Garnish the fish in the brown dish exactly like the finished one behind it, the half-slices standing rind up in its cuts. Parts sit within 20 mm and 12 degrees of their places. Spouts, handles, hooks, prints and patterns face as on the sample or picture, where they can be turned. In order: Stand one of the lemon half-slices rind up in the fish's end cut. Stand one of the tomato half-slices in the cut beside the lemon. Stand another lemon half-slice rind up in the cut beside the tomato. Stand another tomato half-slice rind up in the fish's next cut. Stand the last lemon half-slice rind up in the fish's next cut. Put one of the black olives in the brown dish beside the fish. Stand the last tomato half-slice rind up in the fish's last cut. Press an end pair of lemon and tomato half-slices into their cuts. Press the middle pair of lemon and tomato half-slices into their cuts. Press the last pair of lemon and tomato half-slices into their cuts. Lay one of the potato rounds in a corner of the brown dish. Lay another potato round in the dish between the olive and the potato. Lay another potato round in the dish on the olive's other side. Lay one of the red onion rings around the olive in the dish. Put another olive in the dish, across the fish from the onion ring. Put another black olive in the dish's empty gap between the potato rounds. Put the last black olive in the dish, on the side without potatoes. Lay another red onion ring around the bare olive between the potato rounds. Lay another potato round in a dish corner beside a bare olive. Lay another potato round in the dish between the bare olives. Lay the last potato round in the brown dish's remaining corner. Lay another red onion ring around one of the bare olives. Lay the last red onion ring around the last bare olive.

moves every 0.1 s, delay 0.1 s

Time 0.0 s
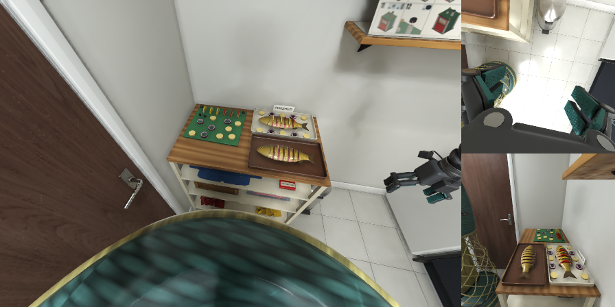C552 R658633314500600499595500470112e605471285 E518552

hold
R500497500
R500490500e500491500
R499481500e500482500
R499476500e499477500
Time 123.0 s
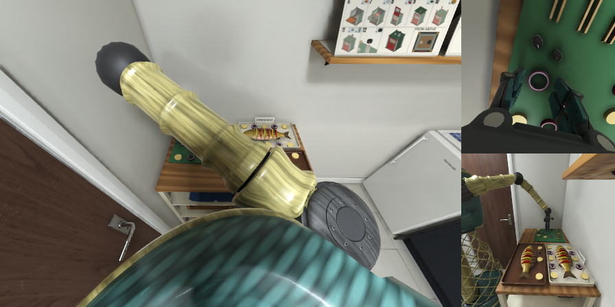C550 R426686432500600500600500500056e441542349 E460551

hold
R500502500
R501505501
R501509500
R500510500
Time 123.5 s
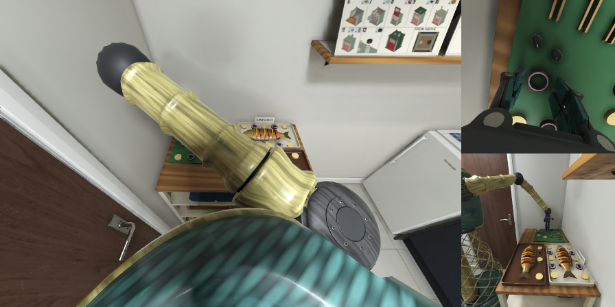C550 R426687433500600500600500500056e442543350 E460551

R500507500
R500504500
hold
hold
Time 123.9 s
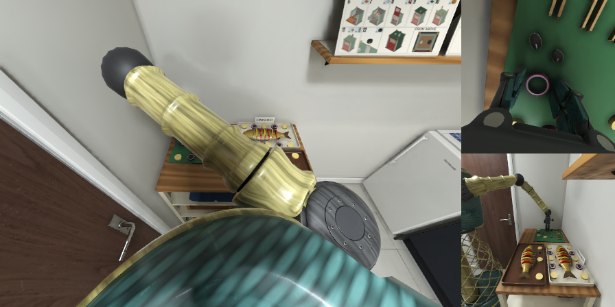C550 R426690432500600500600500500056e442545351 E460550

hold
R500500500500500500482
hold
hold
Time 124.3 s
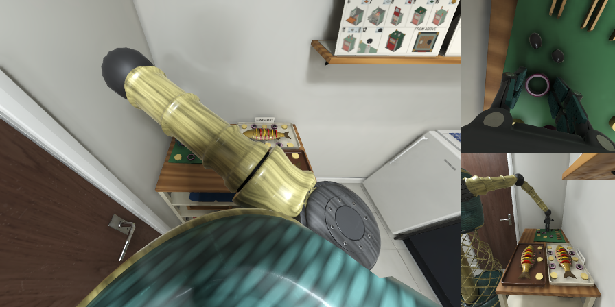C550 R426691432500600500600500500045e442545351 E460551

hold
hold
hold
R500492499
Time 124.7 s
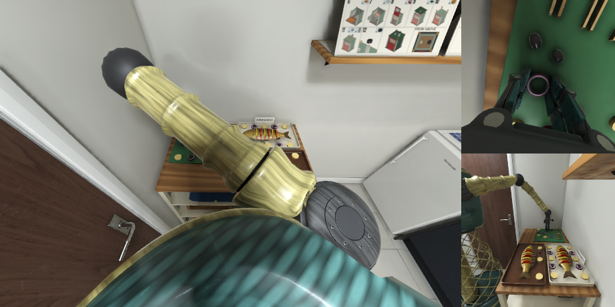C550 R426690432500600500600500500040e442545351 E460551

R504485499
R518480496
R535482492e511472501
R547486491e516471505
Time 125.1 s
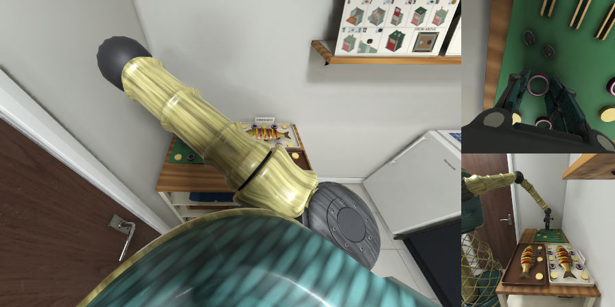C550 R434683431500600500600500500040e445536351 E460551

R553491489e521472510
R554494489e525474514
R554496489e526477515
R555498489
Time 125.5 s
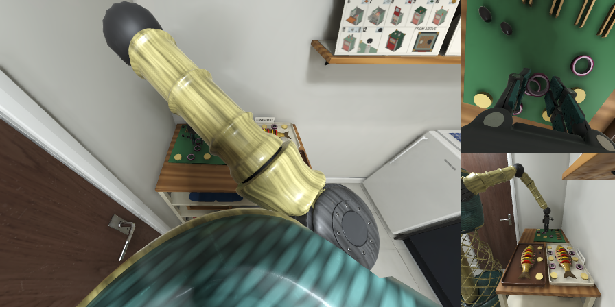C550 R457680426499600500600501500040e455524356 E460551

R555499489
R555499489
R554499489
R554500488
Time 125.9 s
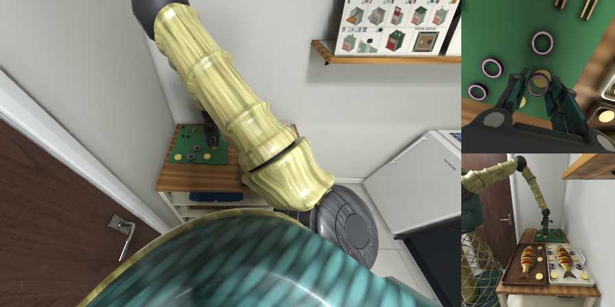C550 R481680422499600500600501500040e471516366 E460550

R555500489e540487519
R555500489
R554499489
R554500488
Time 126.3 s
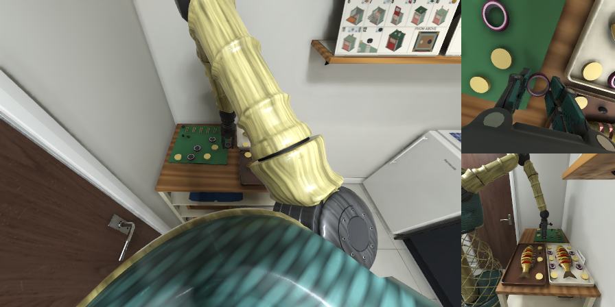C550 R505680417499600500600501500040e491510374 E460551

R554500489
R555501489500500499500
R554502488
R552503489
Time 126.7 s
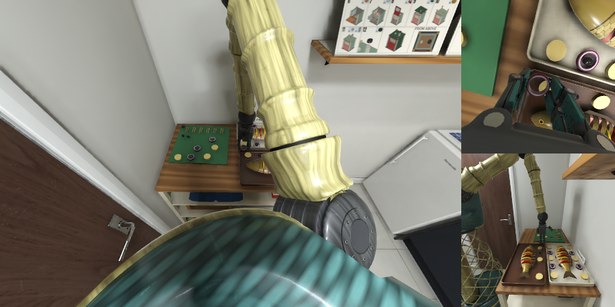C550 R525680413500600500600500500040e509507380 E460550

R551503489
R542504491
R531506493
R517506496
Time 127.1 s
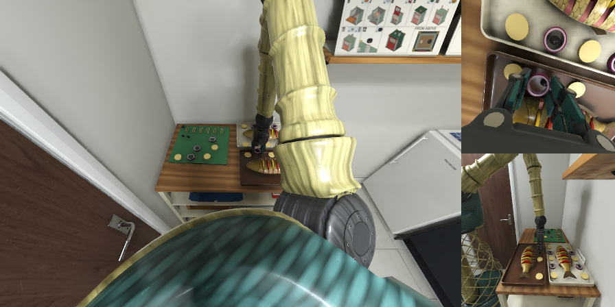C550 R546683409499600500600501500040e535507384 E460551

R507505498
R502503499
hold
R499500500
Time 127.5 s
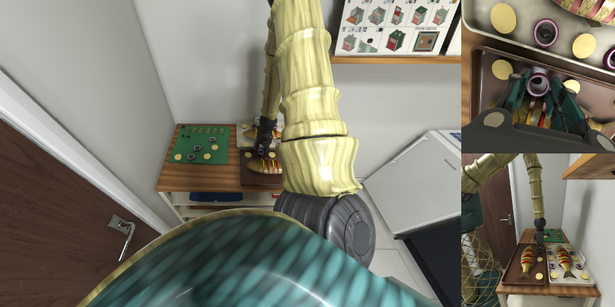C550 R549684408500600500600500500040e537509385 E460551

hold
hold
hold
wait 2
R499499499
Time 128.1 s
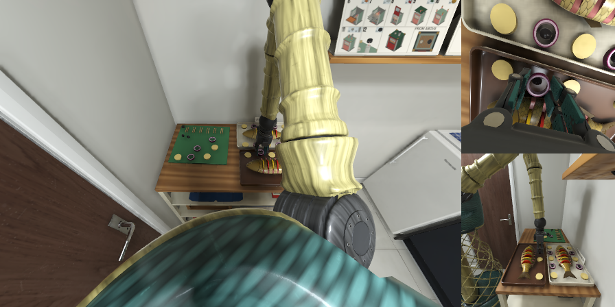C550 R548684408500600500600500500040e537509386 E460551

hold
hold
hold
R499504499
R499509499
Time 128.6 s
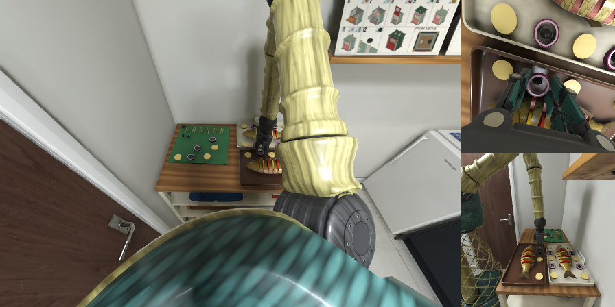C550 R548685408500600500600500500040e537509386 E460550

R499512500
R500514500
R500512500
R500507500
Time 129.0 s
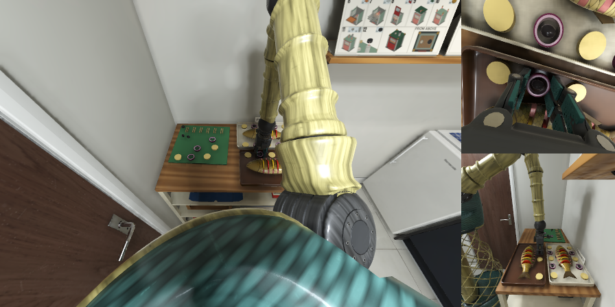C551 R548691408500600500600500500040e539514388 E460551

R500502499
hold
hold
hold
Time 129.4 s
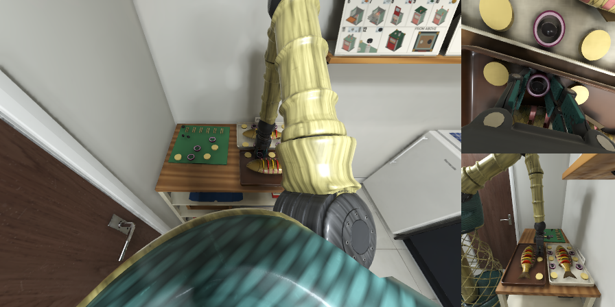C550 R548691408500600500600500500040e540515389 E460551

R500500500500500500516
hold
hold
hold
hold
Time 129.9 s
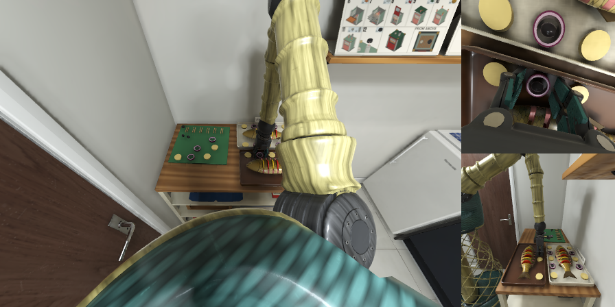C550 R548691408500600500600500500056e540515389 E460551

hold
R499492499
R498483500
R490471502500498500500e476477486
R479464505500494500500e463472482
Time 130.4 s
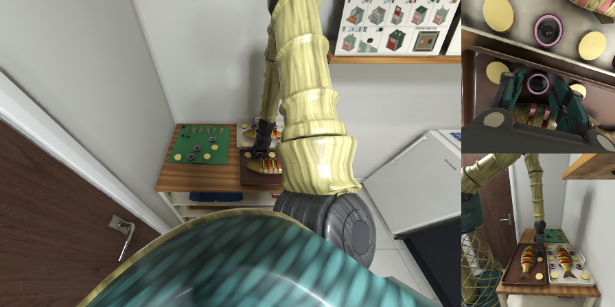C551 R547687408500600500600500500056e535509385 E460550

R465469510500490500500e453478482
R453479514500487500500e448488484
R448489517500485499500e448497487
R447494518500484499500e452502489
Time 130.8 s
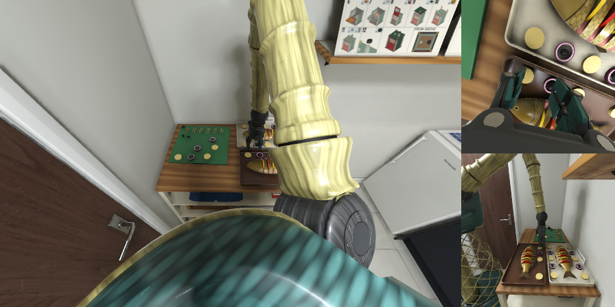C550 R531675414500600500599500517056e514503379 E460551

R446498517500484500500e456506491
R446499517500484501500e459508491
R446499517500485501500e462509491
R445499517500485500500
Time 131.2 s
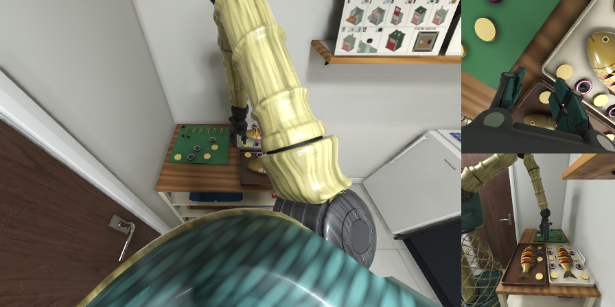C550 R508675421500600500592500539056e495507374 E460551

R447500517501485500500
R446500517501484501500
R447499517500484501500
R447499517500485500500
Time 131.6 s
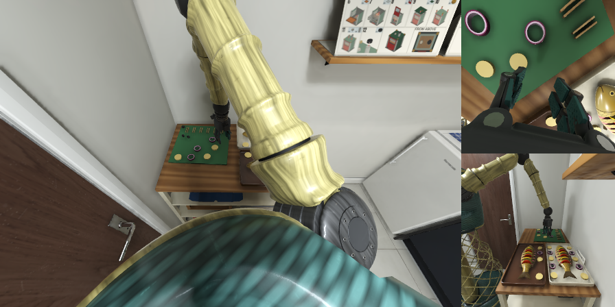C550 R488675428500600500582500557056e484510371 E460551

R447499517501485500500
R445499517501485501500e475517493
R446499517500485501500
R447500517500485500500
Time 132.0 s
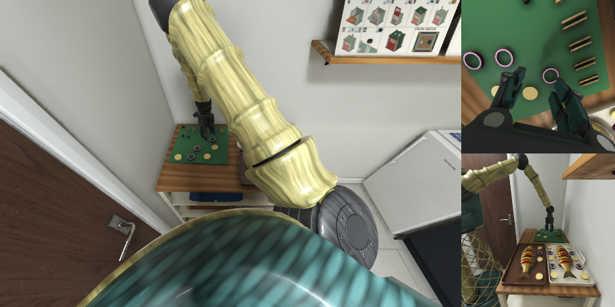C550 R461674436500600500565500576056e470519367 E460550

R448502517501485500500
R450503516501487501500
R458505513500492501500
R469506510
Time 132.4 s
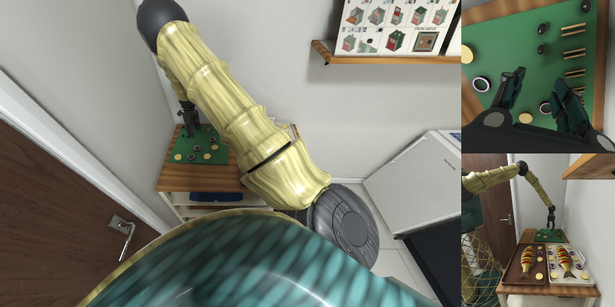C550 R439675443500600500548500588056e463529366 E460551

R483507505
R493506502
R498504501
R500502500
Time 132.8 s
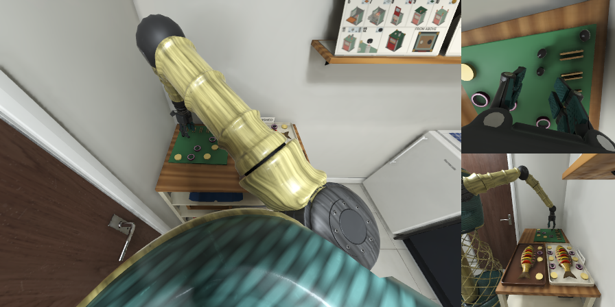C550 R433678445500600499547500588056e461534366 E460551

hold
hold
R500500500
hold
hold
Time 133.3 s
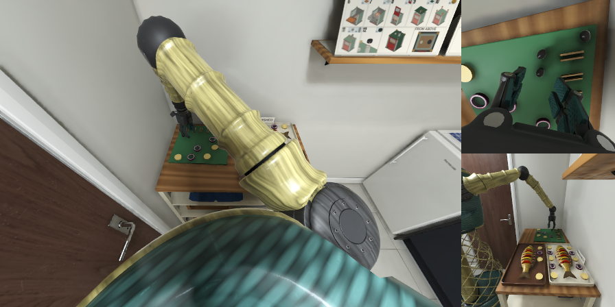C550 R433679445500600500547500588056e461534367 E460551

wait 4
R501505500500500500469
R501509500
R501514500e496511501
R500516500501501500500e495513501
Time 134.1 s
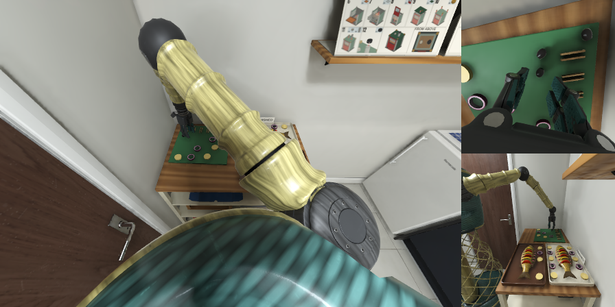C550 R433681445500600500547500588035e461536368 E460551

R500517499
R500516499
R500512500
R500508500
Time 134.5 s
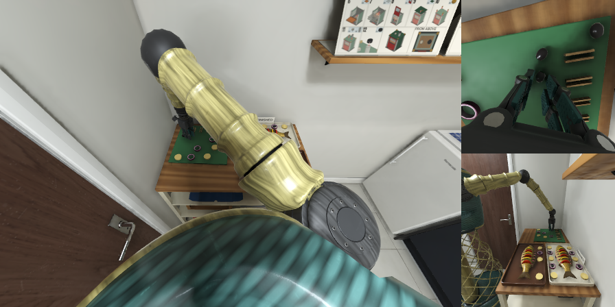C550 R433689445500600500548500588025e459542369 E460551

hold
hold
hold
hold
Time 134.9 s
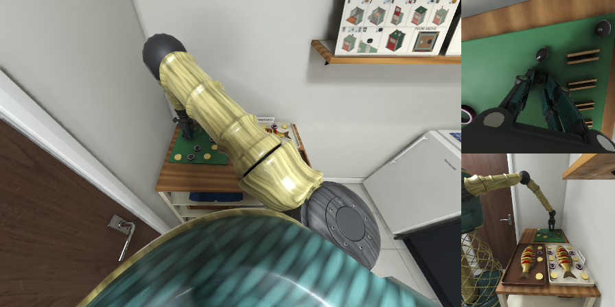C550 R433690445500600500548500588025e459543369 E460551

R500500500500500500488
hold
hold
hold
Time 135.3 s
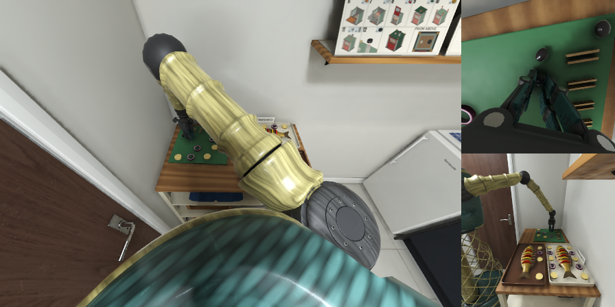C550 R433690445500600500548500588015e459543369 E460551

hold
hold
R500493500
R501483499
R502469498
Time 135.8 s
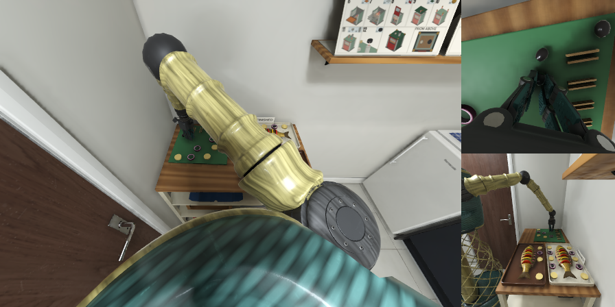C551 R433688445500600500548500588015e460540368 E460551

R506460494500501500500
R517461486499507500500e504461486
R529468478499514500500
R538482472500523500500
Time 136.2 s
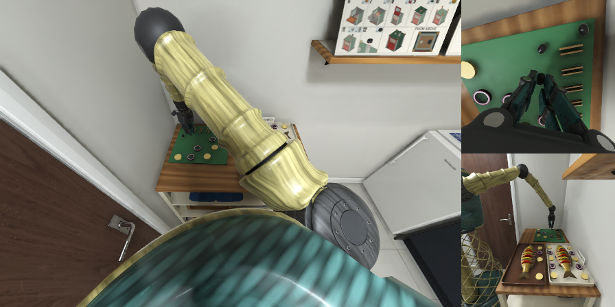C550 R439673441500600500554500584015e462524363 E460550

R542493469499531500500
R544499467499534500500
R544500468499534499500e501482488
R545501468499535499500e501485490
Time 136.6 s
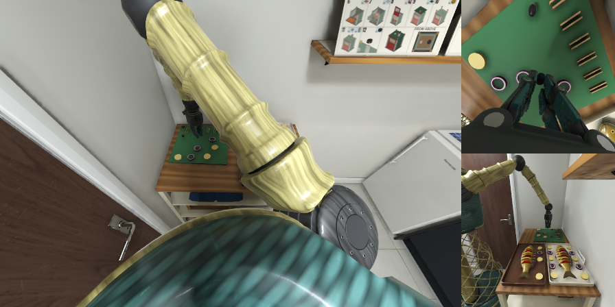C551 R457670428499600501585500552015e465513358 E460550

R544500467499535500500e504485493
R544500467499535500500
R544500468499534500500
R544501468499534499500
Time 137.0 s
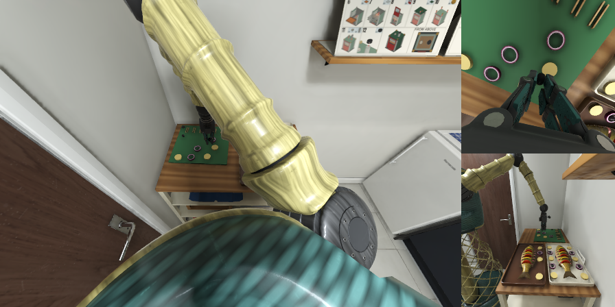C550 R476670414499600500600501502015e469506357 E460550

R544500468499534499500
R544500467500534500500e519488505
R544500467500534500500e525488508
R545500468499535500500
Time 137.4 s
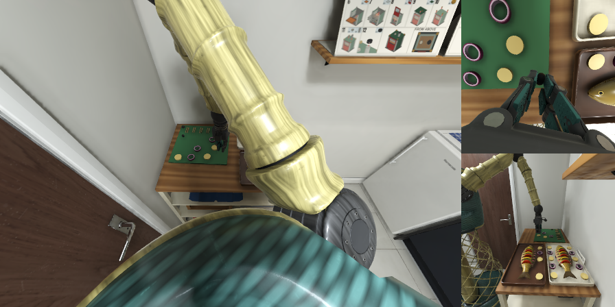C550 R495670400499600501588501453015e479500359 E460550

R544500468499534500500
R543500468499534500500e549488517
R542500469499533500500e545491515
R540500469499531499500e523497508
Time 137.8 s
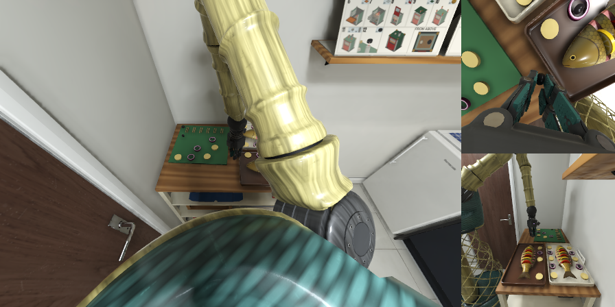C550 R514670387499600500553501415015e501494367 E460551

R537500471499529499500e500503503
R537501471500527499500e487509502
R540502469500526499500
R541509469500519500500
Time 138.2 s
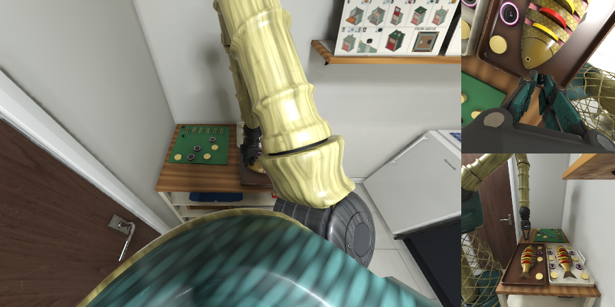C550 R531670375500600500513500401015e500497369 E460550

R537520473500509500500
R527527480
R513528489
R505522495
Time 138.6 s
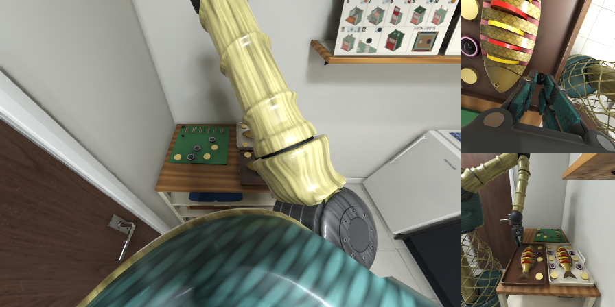C551 R545679364500600500500500400015e490516377 E460551

R502513498e498517508
R501507499e503507505
R499504500e500504502
Re498502500
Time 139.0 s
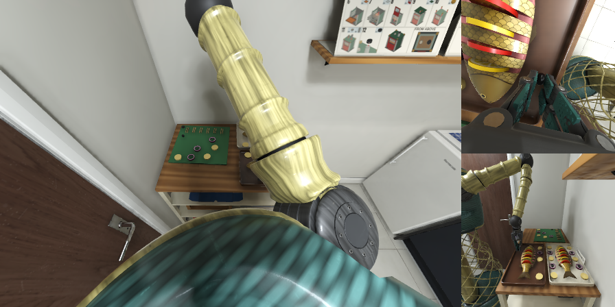C550 R545684364500600500500500400015e489521380 E460550

hold
R500499499
hold
hold
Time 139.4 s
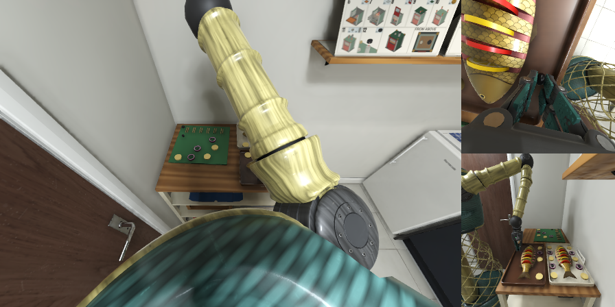C550 R545685364500600500500500400015e489521380 E460551

R500504500
R501508499
R501512499
R500514500
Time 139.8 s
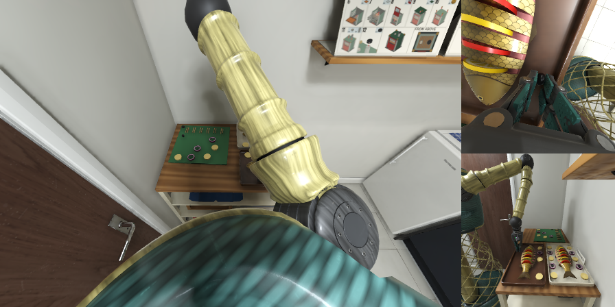C550 R546687364500600500500500400015e488526381 E460551

R500512500
R500508499
hold
R499500499500500500497
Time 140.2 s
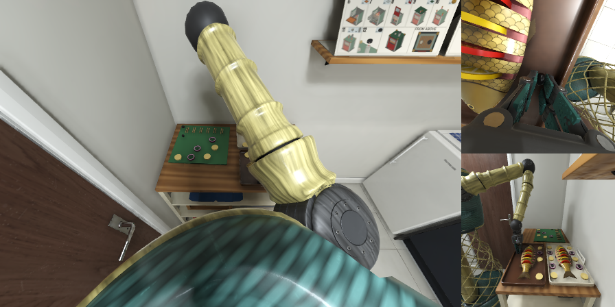C551 R546691364500600500500500400015e487530382 E460550

hold
R500500500
hold
hold
R500500500500500500510
